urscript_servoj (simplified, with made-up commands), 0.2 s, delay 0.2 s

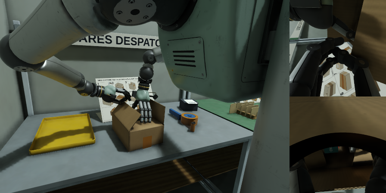R joints 89 16 -112 86 -58 7 -21, 529 -10 932, -5 21 -98, -100 -2 5, 126, tips 0 -84 141, 23 84 141, 0 83 142, -23 82 142. L joints 68 37 -94 73 -18 44 51, 616 17 1012, 2 -95 -31, 1 31 -95, 0, tips 0 -3 141, 23 3 144, 0 -12 150, -23 3 144. Torso joints 845. Base. Camera -180 344 1247, 85 -47 -25, -47 -88 3
right: servoj([1.5521, 0.2860, -1.9474, 1.4969, -1.0048, 0.1291, -0.3604])
right: rq_move(0)
right: set_thumb([0.000, -0.084, 0.141])
right: set_index([0.023, 0.084, 0.141])
right: set_middle([0.000, 0.083, 0.142])
right: set_ring([-0.023, 0.082, 0.142])
left: servoj([1.1784, 0.6442, -1.6359, 1.2717, -0.3137, 0.7641, 0.8879])
left: rq_move(255)
left: set_thumb([0.000, -0.003, 0.141])
left: set_index([0.023, 0.003, 0.144])
left: set_middle([0.000, -0.012, 0.150])
left: set_ring([-0.023, 0.003, 0.144])
set_torso([0.845])
set_base([0.000, 0.000, 0.0000])

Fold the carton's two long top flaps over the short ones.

right: servoj([1.5745, 0.3022, -1.9334, 1.5223, -1.0239, 0.1408, -0.3486])
right: set_thumb([0.000, -0.068, 0.147])
right: set_index([0.023, 0.072, 0.146])
right: set_middle([0.000, 0.073, 0.146])
right: set_ring([-0.023, 0.073, 0.146])
left: servoj([1.1753, 0.6426, -1.6350, 1.2701, -0.3121, 0.7644, 0.8882])
left: set_thumb([0.000, -0.005, 0.139])
left: set_index([0.023, 0.002, 0.144])
left: set_middle([0.000, 0.003, 0.144])
left: set_ring([-0.023, 0.002, 0.144])
set_base([0.000, 0.000, 0.0001])
